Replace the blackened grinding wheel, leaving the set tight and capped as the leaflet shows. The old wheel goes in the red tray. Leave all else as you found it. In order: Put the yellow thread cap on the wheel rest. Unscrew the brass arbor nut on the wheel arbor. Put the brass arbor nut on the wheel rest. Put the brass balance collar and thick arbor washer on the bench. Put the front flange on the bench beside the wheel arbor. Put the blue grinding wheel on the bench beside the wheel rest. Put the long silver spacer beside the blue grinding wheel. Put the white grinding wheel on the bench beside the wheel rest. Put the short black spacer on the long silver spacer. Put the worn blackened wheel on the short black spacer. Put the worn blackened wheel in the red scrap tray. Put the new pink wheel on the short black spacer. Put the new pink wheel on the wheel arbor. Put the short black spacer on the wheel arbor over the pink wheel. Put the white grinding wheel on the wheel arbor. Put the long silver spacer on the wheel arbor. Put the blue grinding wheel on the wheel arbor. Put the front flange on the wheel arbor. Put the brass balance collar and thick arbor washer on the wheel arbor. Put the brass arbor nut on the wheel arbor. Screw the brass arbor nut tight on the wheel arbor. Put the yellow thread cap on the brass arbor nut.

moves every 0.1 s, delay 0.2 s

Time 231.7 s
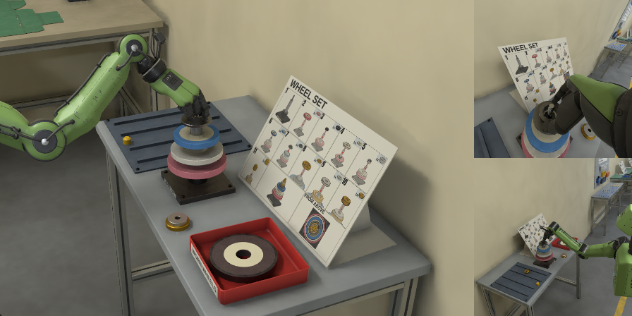C530 R478681616527590534578500438027t515517624i515574625m506545563r490543555e395681581

R499501500
hold
hold
hold
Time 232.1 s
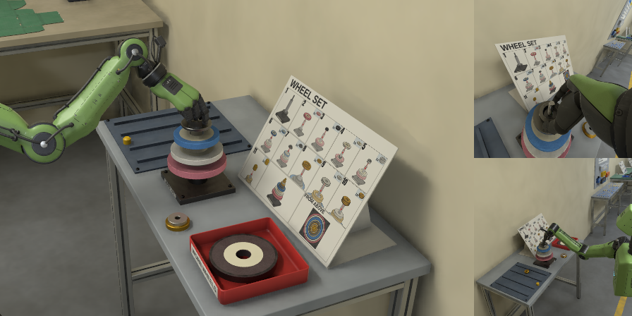C530 R478683616527590534578500437027t515517624i515574625m506545563r490543555e395683580

hold
hold
R499498500
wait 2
R499505500500500500500
R499512500
R499514500
R499509500
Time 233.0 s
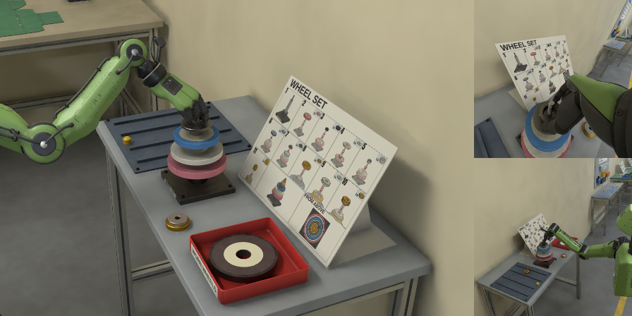C530 R478684615527590534578500437027t515517624i515574625m506545563r490543555e394683580

R499504500
hold
hold
hold
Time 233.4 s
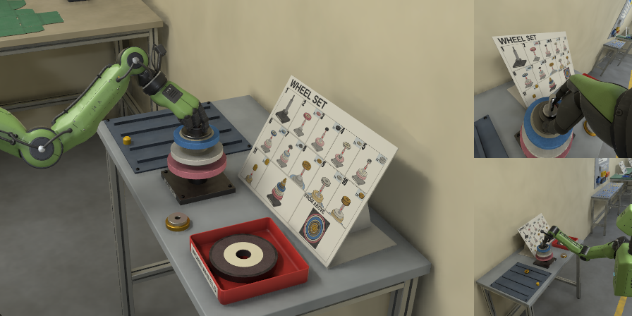C530 R478689615527590534577500437027t515517624i515574625m506545563r490543555e393685579

R499499500t501512498i501488498
Rt499500500i500499500
Rt500498500i500501500
Rt500497500i500502500
Rt500497500i500503500
Rt500493500i500508500m500499503r500499503
Rt500488500i500514500m500499506r500499505
Rm500500507r500499505
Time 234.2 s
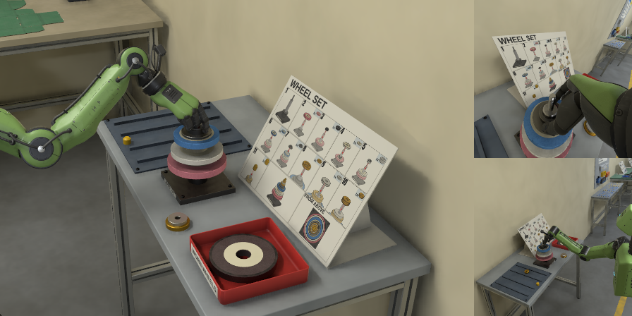C530 R478689615527590534577500437032t515514624i515577626m506545563r490543555e393685579

Rm500500506r500499505
Rm500500505r500499505
R500494500m500500504r500499504
R500484500r500499503
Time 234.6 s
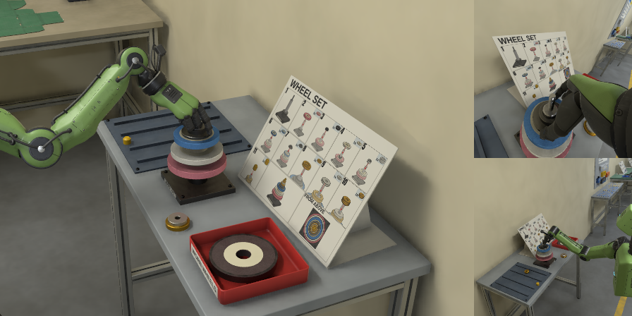C530 R478689615527590534577500437049t515503625i515590626m506544570r490542561e393685579

R500473500t500501500
R499465500500499500500
R500460500500498500500
R500457500500497500500
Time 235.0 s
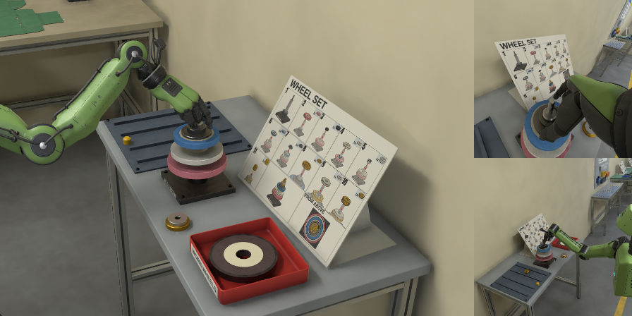C530 R478683616527590534578500437050t515502624i515591626m506544574r490540566e395682580

R501460494499498502500
R501466483498500506500
R501489473497504508500
R499521467496509509500
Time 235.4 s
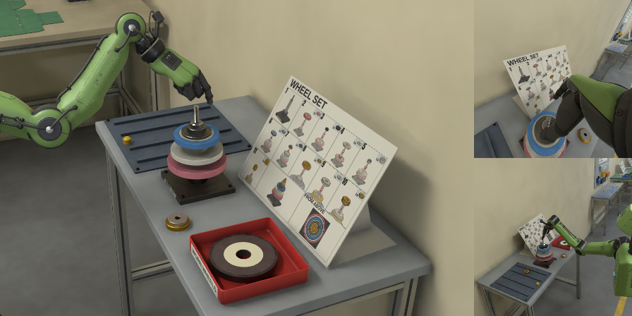C530 R478666615525590535580501439050t515503624i515591626m506544574r490540566e399673584

R497546465495512509500
R496553463494514508500
R493552462494514507500
R490549460493515506500
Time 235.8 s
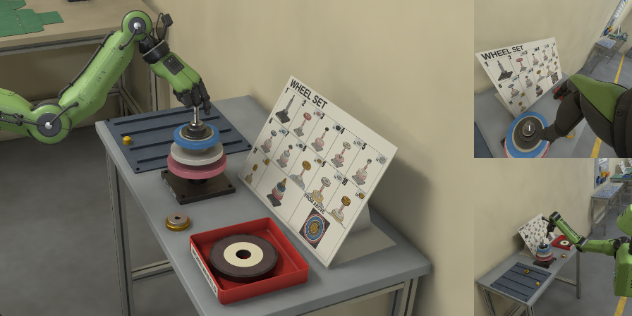C530 R478671602517595527572507431050t515503624i515591626m506544574r490540566e400671579

R488547459493515506500
R486546458492514505500
R487547462492513504500
R489548470494510503500
